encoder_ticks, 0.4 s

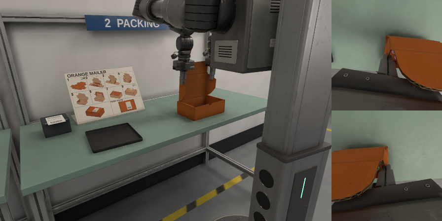R joints 99 15 -110 96 -70 2 -29, 541 -116 201, 8 2 -100, 33 -94 1, 2. L joints 100 13 -111 105 -70 1 3, 499 105 200, 8 2 -100, 5 -100 -1, 2. Torso joints 843. Base. Camera -543 632 434, 88 -35 -32, -38 -92 -3
3173,2220,795,3141,1254,2076,1720,2,3190,2198,783,3242,1248,2056,2086,2,843,0,0,2048

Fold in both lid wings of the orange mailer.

3140,2251,795,3342,1262,1816,2015,0,3204,2102,710,3382,1237,1852,2460,0,842,0,0,2048
